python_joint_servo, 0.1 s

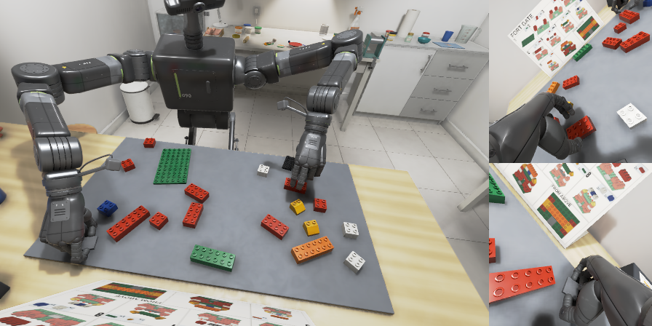R joints 112 32 -104 73 79 -52 37, 704 -164 5, -1 0 -100, 98 19 -1, 16, tips 17 25 106, 17 67 107, 6 44 67, -10 40 60, -21 40 54. L joints -8 113 19 114 96 -43 20, 504 348 57, 0 1 -100, -96 28 0, 44, tips 15 -18 124, 23 -76 125, 6 -77 126, -10 -40 66, -21 -39 60. Torso joints 145. Base. Camera 965 172 525, -74 3 -68, -1 100 5
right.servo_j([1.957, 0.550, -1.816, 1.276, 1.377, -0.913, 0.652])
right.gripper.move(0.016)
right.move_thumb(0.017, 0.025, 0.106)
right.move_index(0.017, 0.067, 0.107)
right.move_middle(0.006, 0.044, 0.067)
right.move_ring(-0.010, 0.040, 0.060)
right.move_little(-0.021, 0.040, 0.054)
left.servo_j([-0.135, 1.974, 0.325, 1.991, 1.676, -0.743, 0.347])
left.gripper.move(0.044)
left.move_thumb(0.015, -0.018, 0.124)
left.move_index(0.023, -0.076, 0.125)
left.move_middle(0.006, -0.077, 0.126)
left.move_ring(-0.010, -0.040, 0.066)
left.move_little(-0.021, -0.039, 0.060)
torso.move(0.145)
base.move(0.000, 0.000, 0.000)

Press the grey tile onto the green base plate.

right.servo_j([1.970, 0.551, -1.807, 1.278, 1.384, -0.928, 0.647])
right.gripper.move(0.001)
right.move_thumb(0.018, 0.029, 0.104)
right.move_index(0.018, 0.062, 0.105)
right.move_middle(0.006, 0.044, 0.065)
right.move_ring(-0.010, 0.041, 0.057)
right.move_little(-0.021, 0.040, 0.052)
left.servo_j([-0.162, 1.970, 0.316, 1.989, 1.650, -0.715, 0.354])
left.move_thumb(0.015, -0.017, 0.124)
left.move_middle(0.007, -0.076, 0.125)
left.move_little(-0.021, -0.038, 0.059)
